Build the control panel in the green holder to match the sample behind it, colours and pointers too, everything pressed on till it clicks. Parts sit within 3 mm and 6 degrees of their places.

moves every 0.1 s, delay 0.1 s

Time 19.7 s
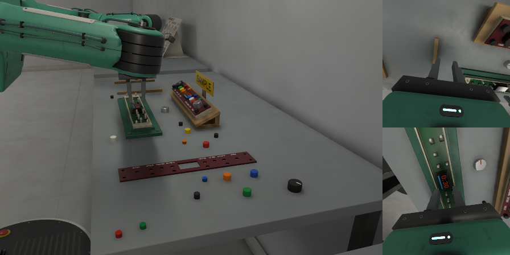C522 R456582507500600500598500520044e473526417 L459579582500600499529499404031e376525625

R520500458500518500521
R520500458500519500500
R520500458500520500500
R520500458500519500500
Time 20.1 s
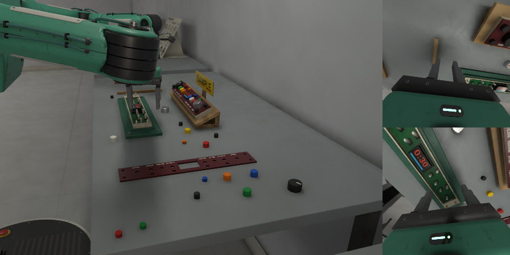C522 R465582489500600501600500493076e472525398 L459579581500600499529499404031e376525625

R521500457499519500500
R520500457499519500500
R520500458500519500500
R520499458500519500500
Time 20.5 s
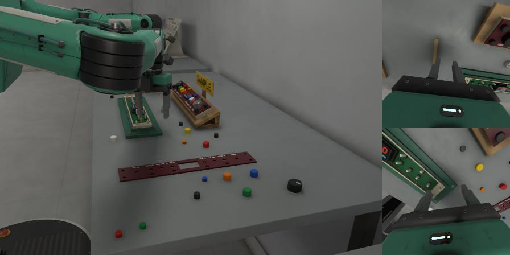C522 R474583472500600500594500465076e468525381 L459579581500600499529499404031e376525625

R520499458500520500500
R520500459499519500500
R520500458499519500500
R521500458500519500500e483494471
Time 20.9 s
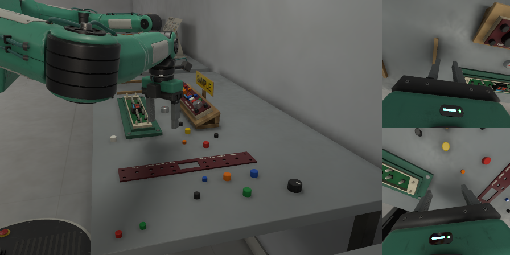C522 R483583454500600500580500440076e461524365 L459579581500600499529499404031e376525625

R521500458500519499500e483493473
R520500459500519499500
R519500459499519500500
R520502458499519500500
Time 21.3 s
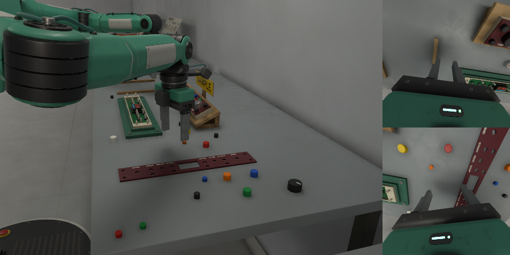C522 R492583436500600501559500420076e454522353 L459579581500600499529499404031e376525625

R519509462500519500500
R516516466500518500500
R510519478500514500500
R504518490499510499500
